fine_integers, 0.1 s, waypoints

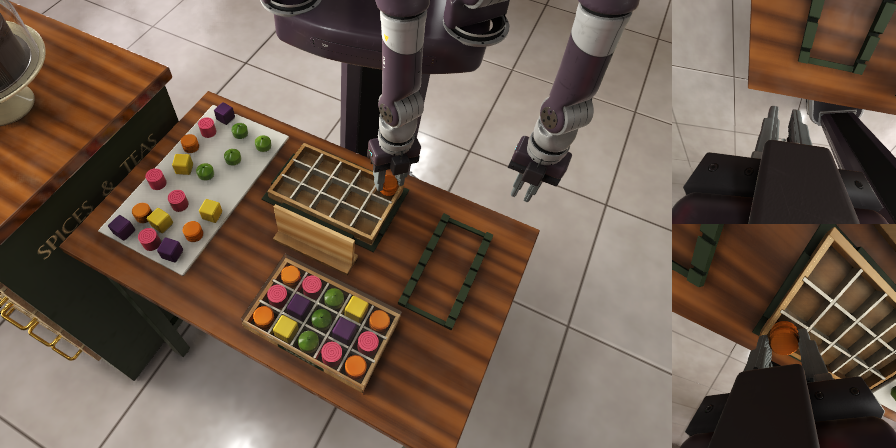R 300 82 73, 0 0 -100, 50 -86 0, 38. L 291 354 112, 1 0 -100, -26 -97 0, 16. Base. Camera 952 122 939, -51 -12 -85, -24 97 0
29985,8236,7251,30330,8181,-21,3777,29146,35420,11242,-31132,4072,-98,1628,0,0,0

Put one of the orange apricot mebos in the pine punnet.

29357,7850,6676,30326,8185,-18,3487,29140,35409,11250,-31072,4047,-89,1628,30,1,1
